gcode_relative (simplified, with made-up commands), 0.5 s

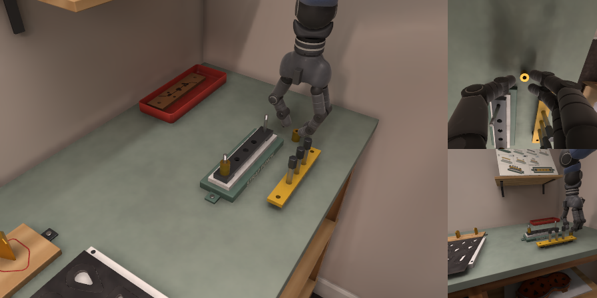R 755 -420 910, -2 -1 -100, -94 -34 2, 25, tips 0 -25 176, 15 23 178, -15 23 178. Base. Camera 297 172 1403, 60 -50 -62, -61 -79 4

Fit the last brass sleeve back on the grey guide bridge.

G91 G1 X0.1 Y-0.4 Z-19.4 A0.0 B0.0 C0.0 S12.1
M100 (thumb) 0.0 7.1 0.6
M100 (index) 0.0 -7.0 -0.2
M100 (middle) 0.0 -7.2 -0.4
